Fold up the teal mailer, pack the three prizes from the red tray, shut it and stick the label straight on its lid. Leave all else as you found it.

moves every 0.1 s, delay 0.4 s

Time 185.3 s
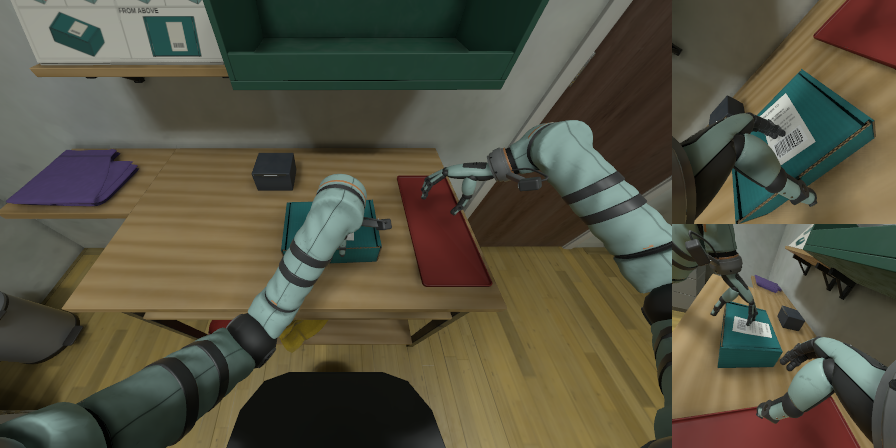C553 R559597338472594478422491562058t513504605i518575606m503575606e617578270 L502613325501599484513484402081t513506604i518416605m504406604e461613270 E500543

L502494498501508500500m499508502e487497512
L502493486501506500500m500506501e507505489
L500495480e522509473
L500497486m501501499e514505483
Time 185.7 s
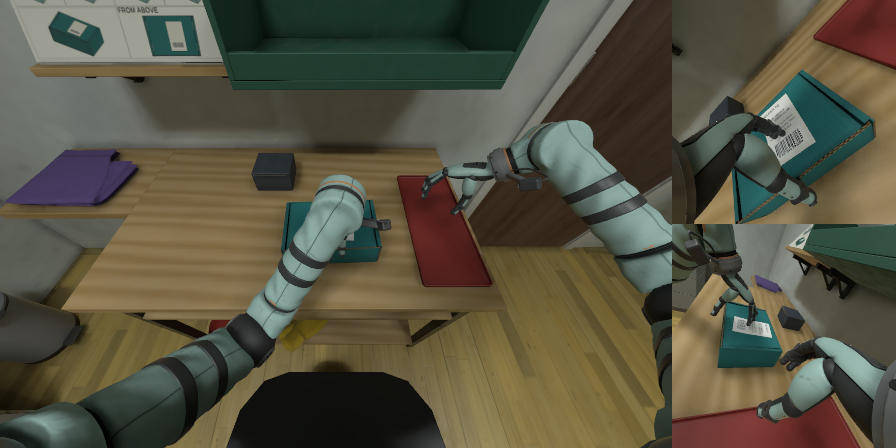C553 R559597338472594478422491562058t513504605i518575606m503575606e617577270 L502613325501599485510485402081t513506604i518415605m503410605e459612271 E500543

Le503501496
hold
L498499500
hold
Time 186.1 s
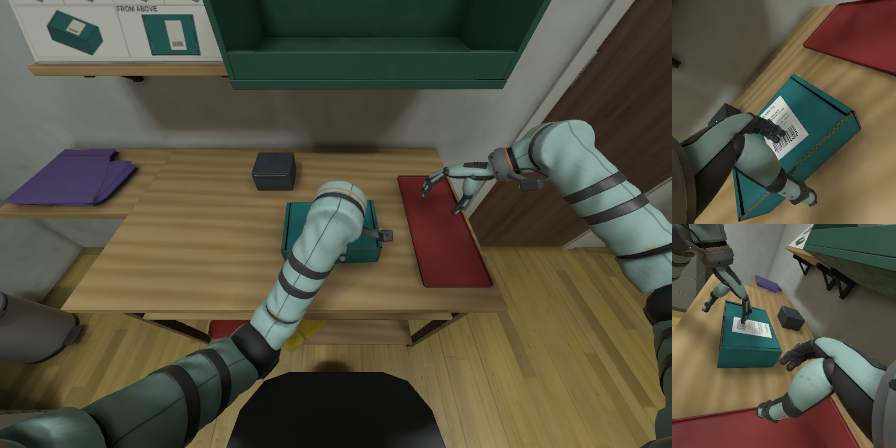C553 R559597338472594478422491562058t513504605i518575606m503575606e617577270 L503611320500599486504486401078t513506604i518415605m503416606e464614265 E500543

hold
R500498498
R500498498 L499498498
hold
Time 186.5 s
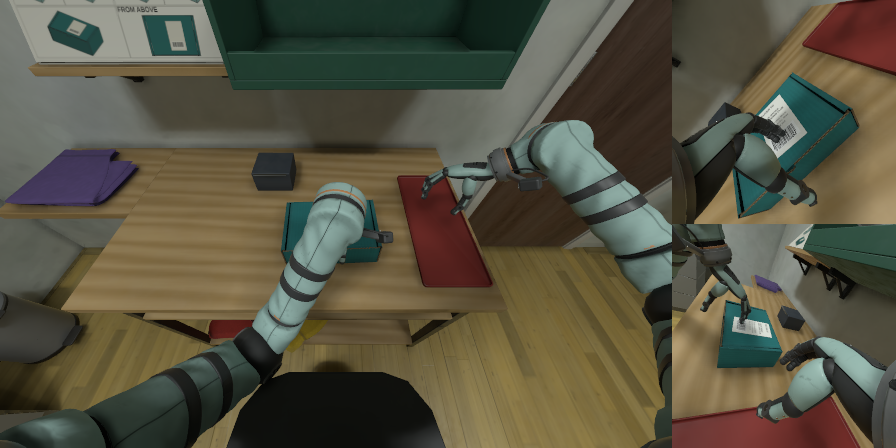C553 R559597338472594478422491562058t513504605i518575606m503575606e617577270 L503611320500599485504485401078t513506604i518415605m504416605e465614264 E500543

hold
L497499498503506499500
L494499496505513499500e461503518
L492500495505516499500e454500521
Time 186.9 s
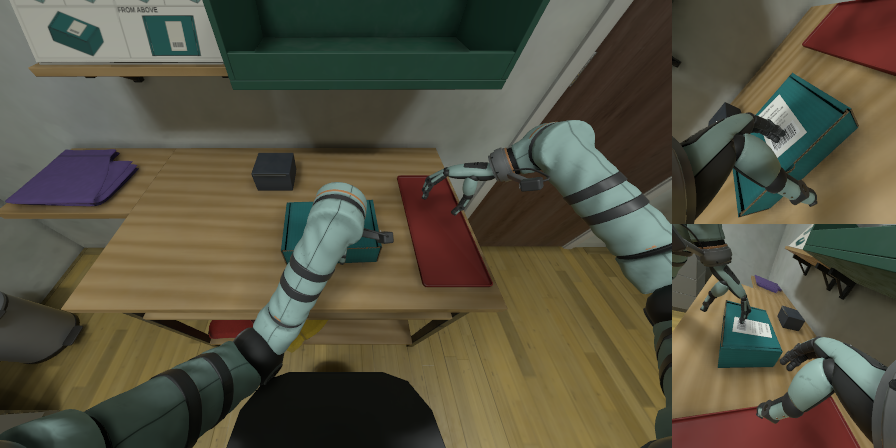C553 R559597338472594478422491562058t513504605i518575606m503575606e618577270 L503611319500599485504485401078t513506604i518415605m504416605e465614264 E500543

L492500494504516499500e453495521
L493499494504515499500e452490522
L494499495504514499500e456488519
L496499497502509499500e473491511
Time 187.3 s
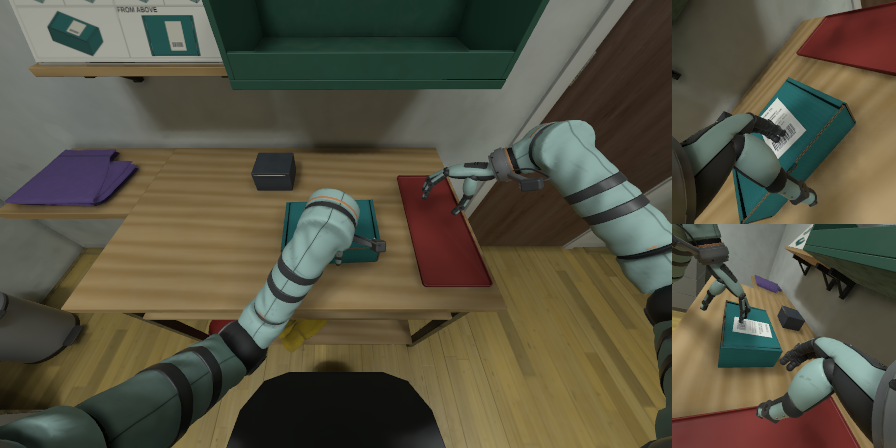C553 R559597337472594478422491562058t513504605i518575606m503575606e618577270 L501611318499600491489491401078t513506604i518415605m504416605e452615269 E500543

hold
hold
hold
L499506499
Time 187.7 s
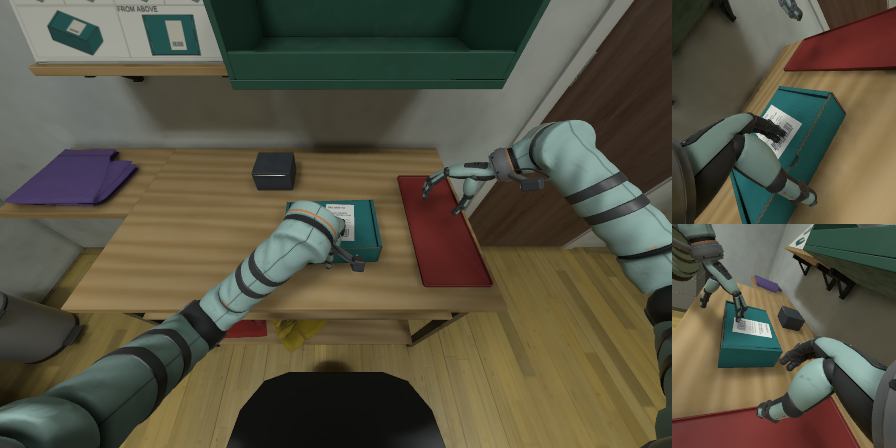C553 R559597337472594478422491562058t513504605i518575606m503575606e618577269 L499612317499600497470497405078t513506604i518415605m504416605e436611276 E500543

L498512498
L498509498
L499502499
L499495501497501500500
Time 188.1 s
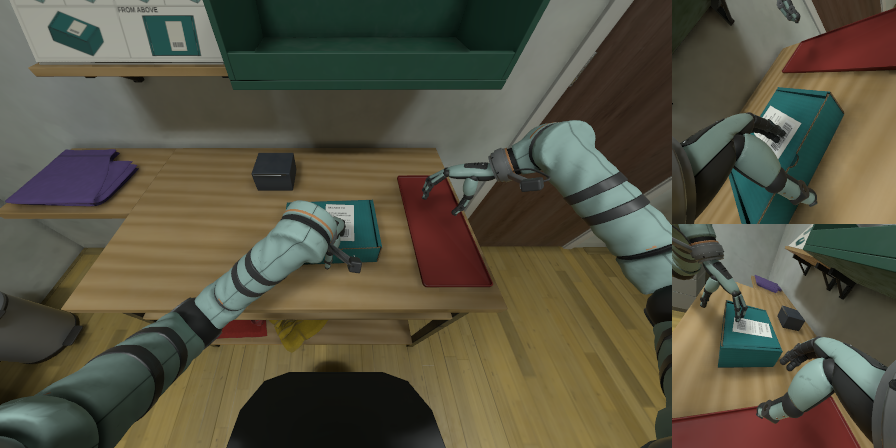C553 R559597338472594478422491562058t513504605i518575606m503575606e618577269 L499613317499600497470497405078t513506604i518415605m504416605e435612276 E500543

L500489505495500501500e503489515
L501488520494498502500e502479526
L501492533494497502500
L501501526
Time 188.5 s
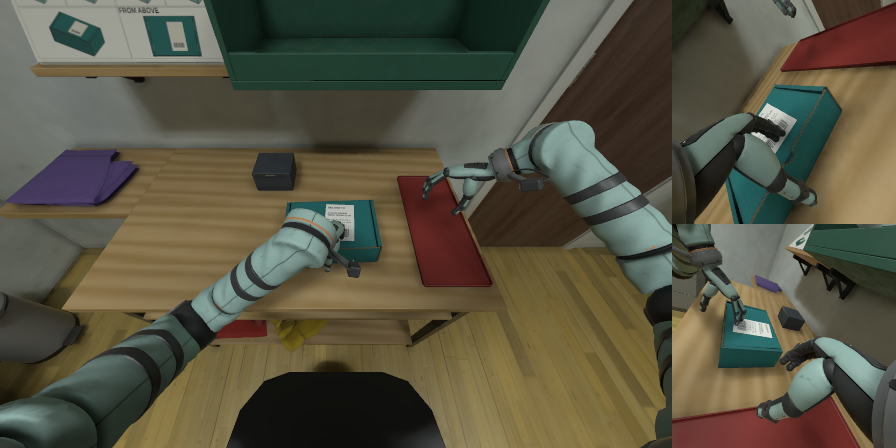C553 R559597338472594478422491562058t513504605i518575606m503575606e618577270 L499614317499600496469496405078t513506604i518415605m504415605e434612276 E500543

L500507512499499500500
L499506503
hold
L499497500500499500500m499498501
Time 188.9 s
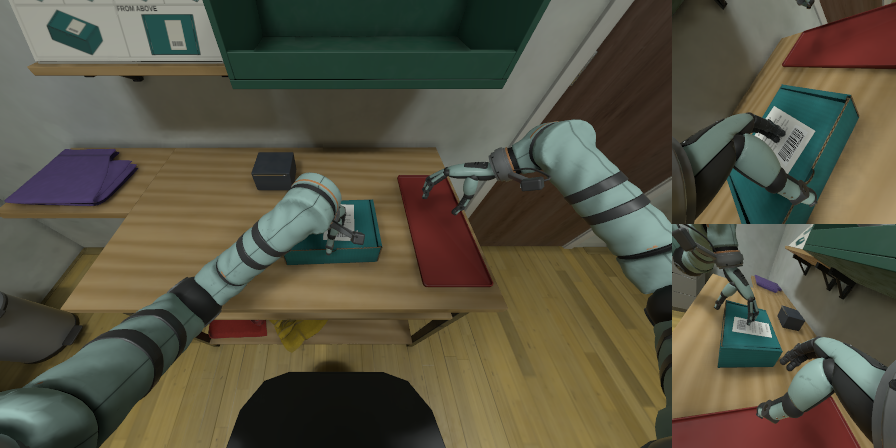C553 R559597337472594478422491562058t513504605i518575606m503575606e618577269 L499612327497599488472488405078t513506604i518415605m504416605e436604284 E500543

L500492503500497500500m499498501
L501491510500495499500
L502495515500493499500
L502502511500494500500m500501500
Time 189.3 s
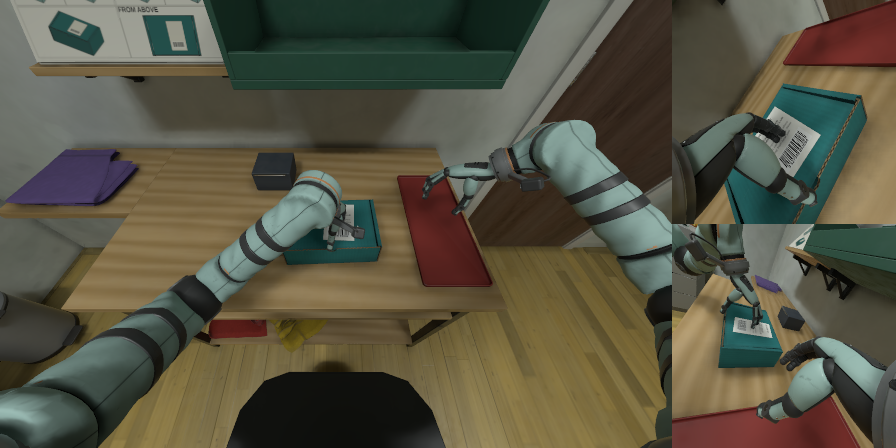C553 R559597338472594478422491562058t513504605i518575606m503575606e618577270 L500613329497599488473488404078t513506604i518415605m504416605e436604285 E500543

L501508505500496500500
L500506501
hold
L499498500502499500500
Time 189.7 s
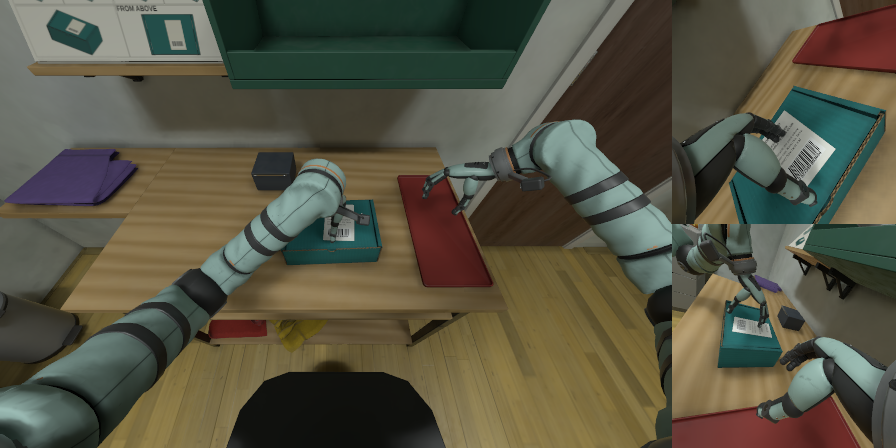C553 R559597337472594478422491562058t513504605i518575606m503575606e618577269 L501612334498599488482488402079t513506604i518415605m503415605e439602287 E500543

L500494502505498499500m501499501
L501494509509496498500
L501499513512495498500e499501499
L501506509508496499500e499503496
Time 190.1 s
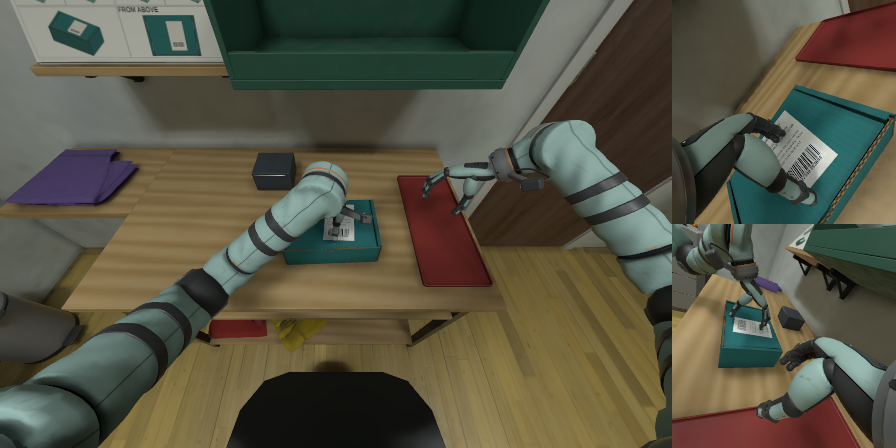C553 R559597338472594478422491562058t513504605i518575606m503575606e618577270 L501613335499599490484490402078t513506604i518415605m503416605e439602287 E500543

L500511502
L499508499
L499505499m499500500
Lm499501500
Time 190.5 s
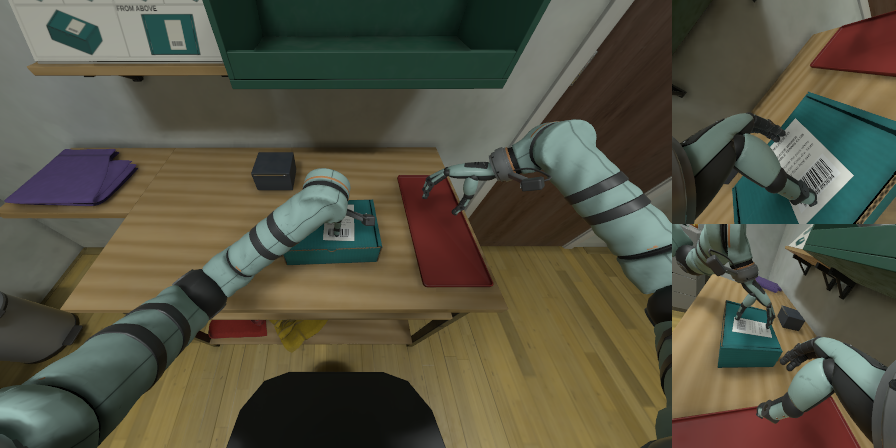C553 R559597337472594478422491562058t513504605i518575606m503575606e618577269 L502614340501600503490503401079t513506604i518415605m504415606e438603286 E500543

Lm499502501
Lt500499501
hold
hold
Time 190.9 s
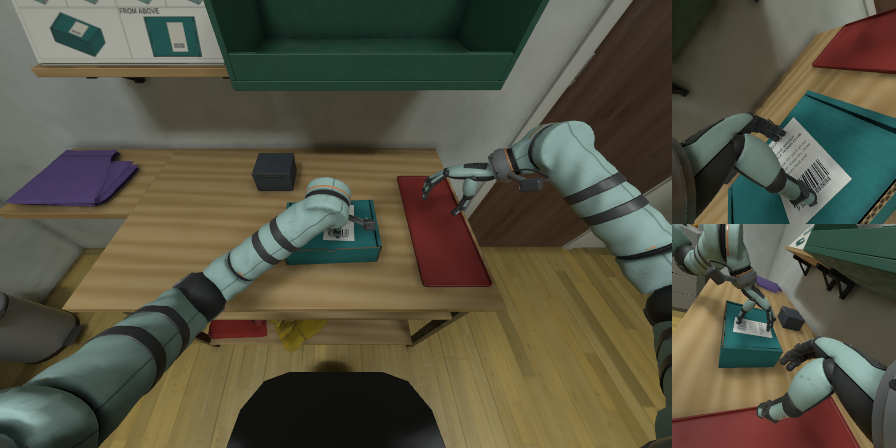C553 R559597338472594478422491562058t513504605i518575606m503575606e618577270 L502615341501600505490505401079t512507604i518415605m504414604e438603286 E500543

hold
hold
R498499501 Lt501499500m500502502
hold
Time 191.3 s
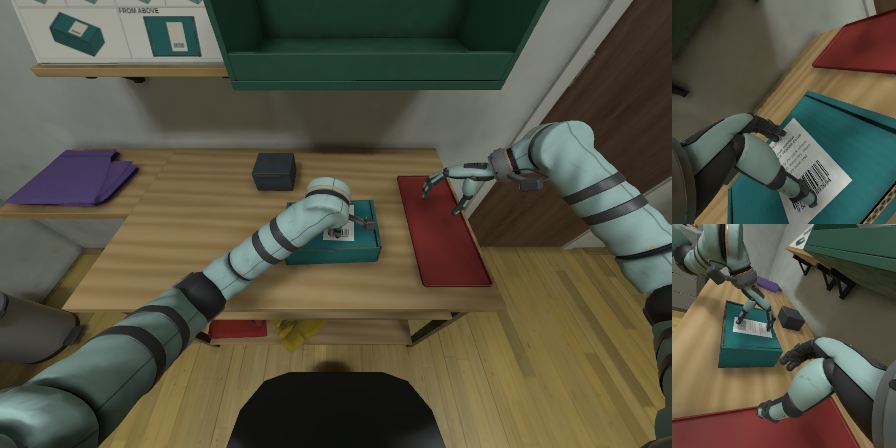C553 R559597338472594478422491562058t513504605i518575606m503575606e617577270 L502615341501600505490505401079t512506604i518415605m503415604e438603286 E500543

hold
hold
L494486498499501499500t501498501
L487469497499503498500
L473467495501505496500t500499500m500500499
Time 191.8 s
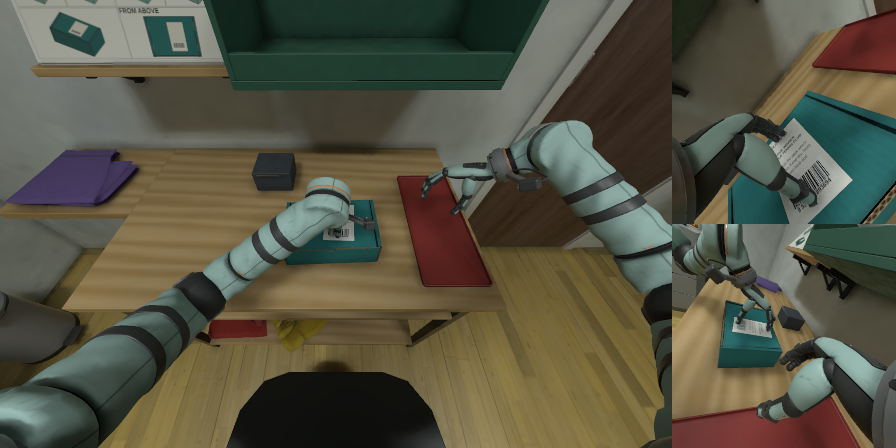C553 R559597338472594478422491562058t513504605i518575606m503575606e617578270 L502615341501600505490505401079t513506604i518415605m504415605e438603286 E500543

L460475491504508494500t499501500m500499499
L452482488505510493500
L449486488505510492500
L448488489505510492500
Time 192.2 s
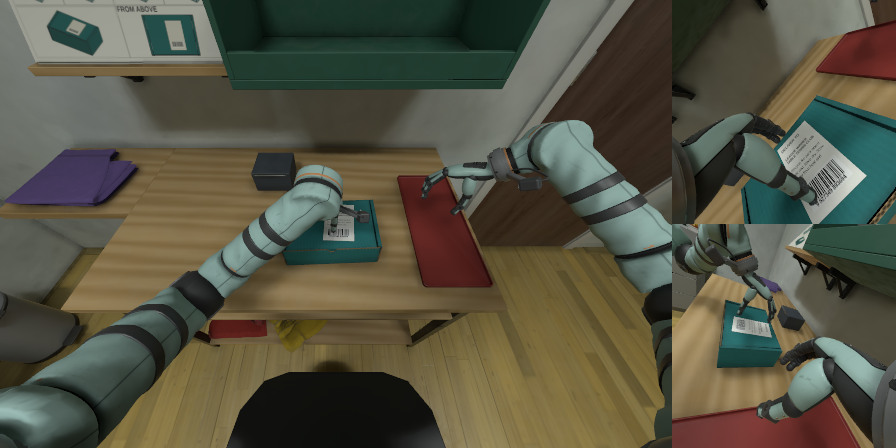C553 R559597338472594478422491562058t513504605i518575606m503575606e617577269 L496606339505600505486506401076t513505605i518415605m503417606e434603285 E500543

L448488490504510492500
L448490490502508494500
L448493491500506495500
L449495491498504496500e468494471
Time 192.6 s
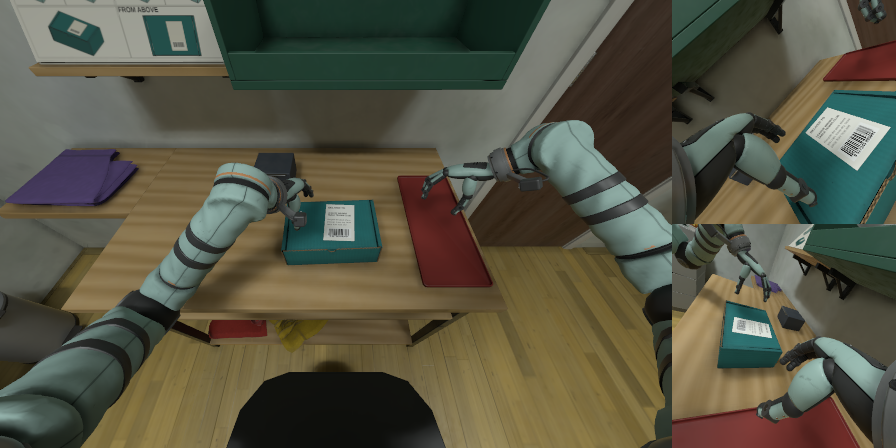C553 R559597338472594478422491562058t513504605i518575606m503575606e618577270 L476599335518598512473517405078t513506604i518415605m503416605e411605276 E500543

L448495491497503497500e473493473
L448496492497503497500e476492474
L452496493497503498500e481491477
L470497495
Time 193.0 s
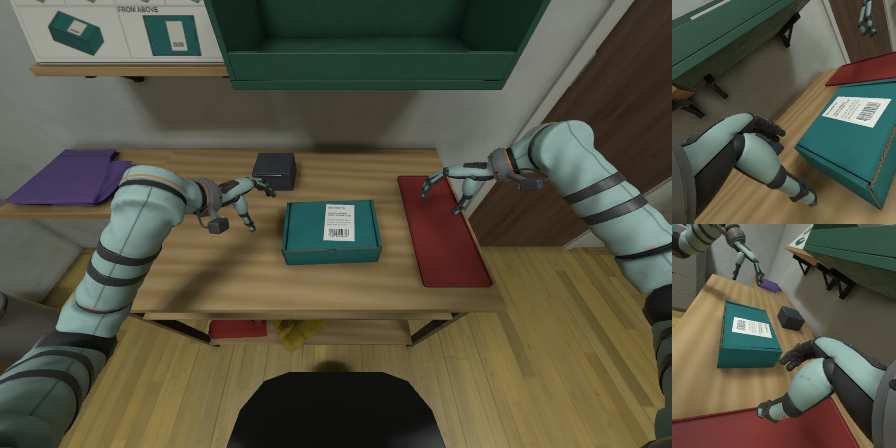C553 R559597338472594478422491562058t513504605i518575606m503575606e618577270 L453596331527596511465520408078t513506604i518415605m503416605e393603261 E500543

L490498497499500500500
hold
L501499500
hold
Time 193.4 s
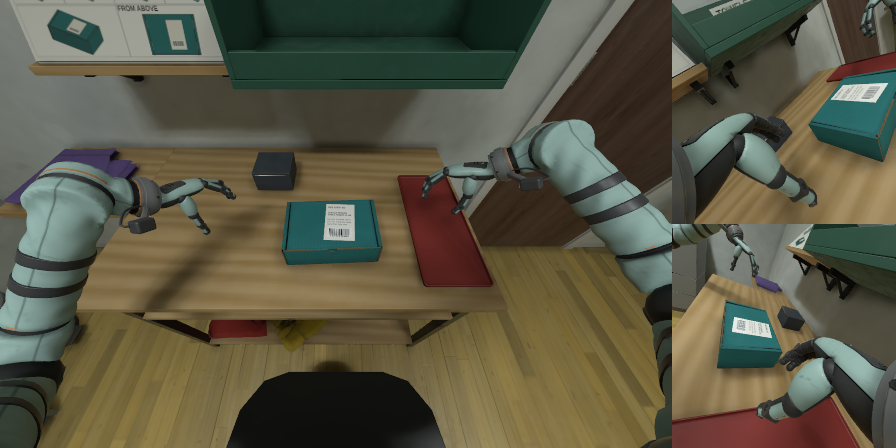C553 R559597338472594478422491562058t513504605i518575606m503575606e618577270 L435595329531595506462518409078t513506604i518415605m503416605e385600252 E500543

hold
R500498498 L500499499
R501498498
hold
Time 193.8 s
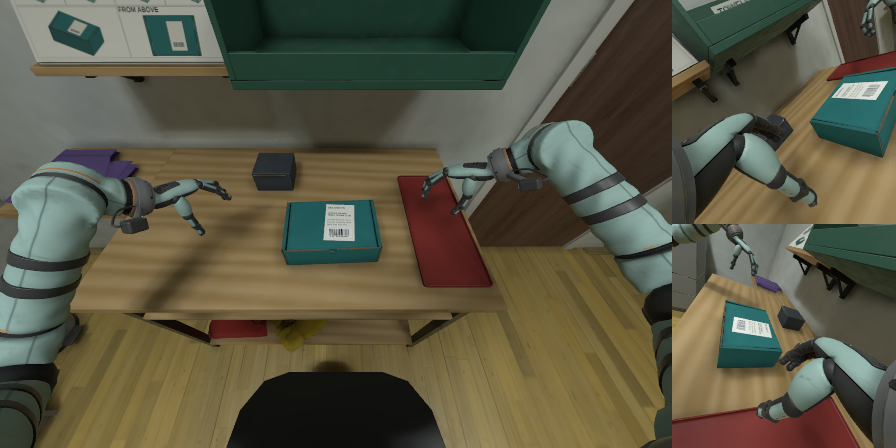C553 R559597338472594478422491562058t513504605i518575606m503575606e618577270 L434595329531595506462518409078t513506604i518415605m503416605e385600251 E500543

hold
L500499499
hold
L500499499
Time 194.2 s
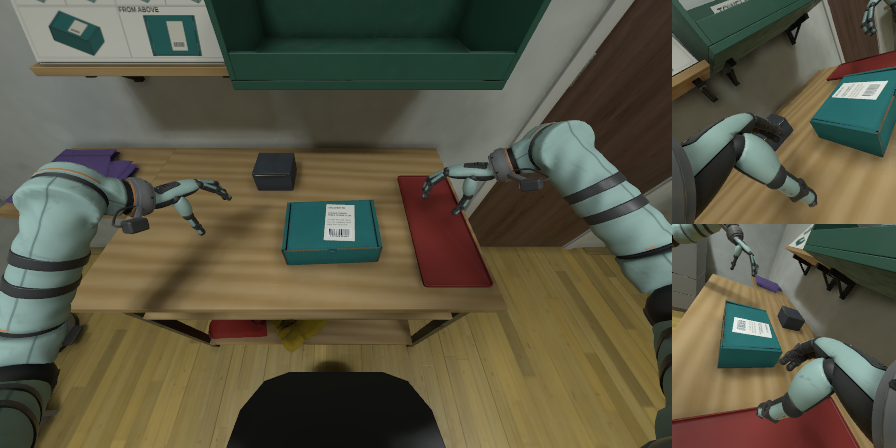C553 R559597338472594478422491562058t513504605i518575606m503575606e618577270 L435595329531595506462518409078t513506604i518415605m503416605e385600252 E500543

hold
hold
hold
hold
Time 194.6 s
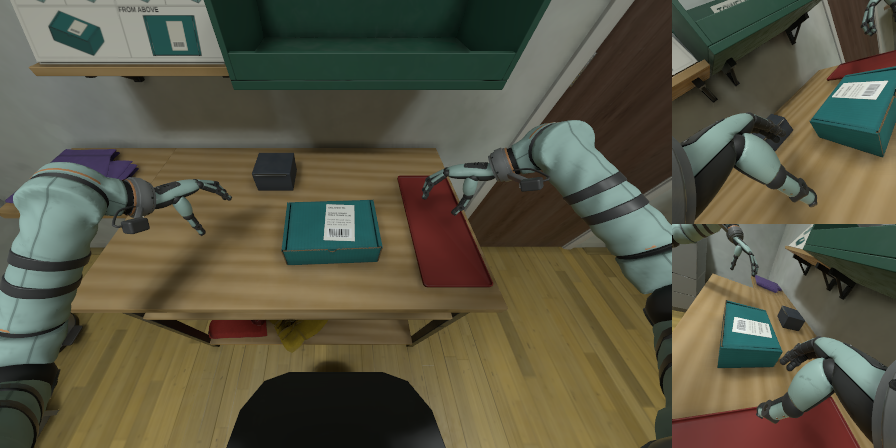C553 R559597338472594478422491562058t513504605i518575606m503575606e618577270 L435595329531595506462518409078t513506604i518415605m503416605e385600252 E500543

hold
hold
hold
hold
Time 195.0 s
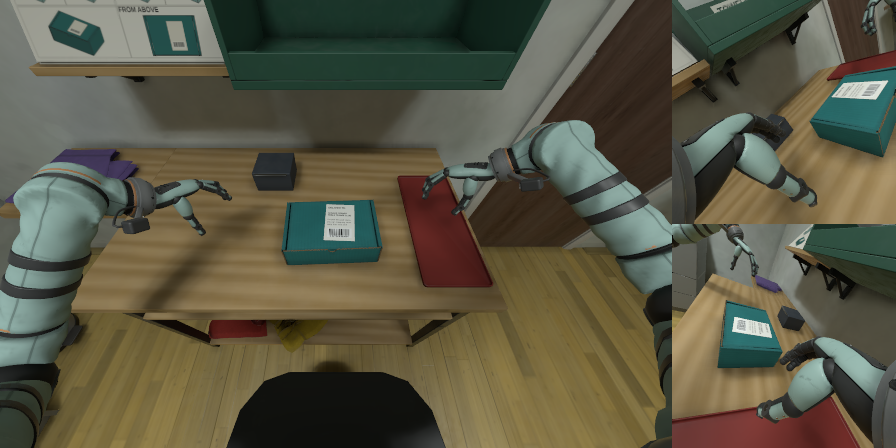C553 R559597338472594478422491562058t513504605i518575606m503575606e618577270 L435595329531595506462518409078t513506604i518415605m503416605e385600252 E500543

done
